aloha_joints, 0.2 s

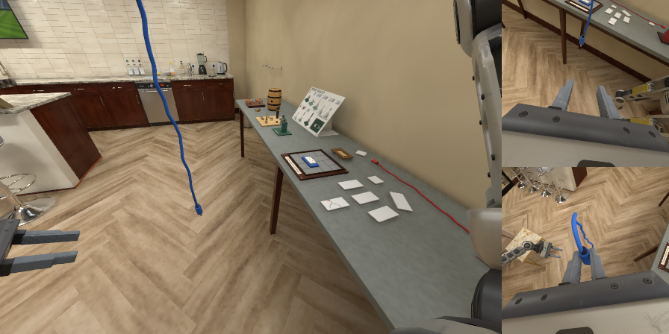R joints 134 34 -66 90 -77 96 39, 393 -86 624, 64 36 -68, 50 -87 0, 17. L joints 89 74 -101 102 -39 50 -75, 443 217 199, 17 -80 -57, -98 -21 0, 44. Torso joints 450. Base. Camera 121 -35 521, 76 -33 -56, -40 -92 0
[1.553, 1.289, -1.764, 1.789, -0.681, 0.874, -1.308, 0.40, 2.344, 0.585, -1.148, 1.579, -1.349, 1.684, 0.685, 0.15, 0.450, 0.000, 0.000, 0.000]

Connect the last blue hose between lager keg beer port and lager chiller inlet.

[1.554, 1.285, -1.764, 1.786, -0.682, 0.875, -1.305, 0.40, 2.342, 0.589, -1.147, 1.580, -1.350, 1.681, 0.683, 0.00, 0.450, -0.051, -0.002, 0.095]
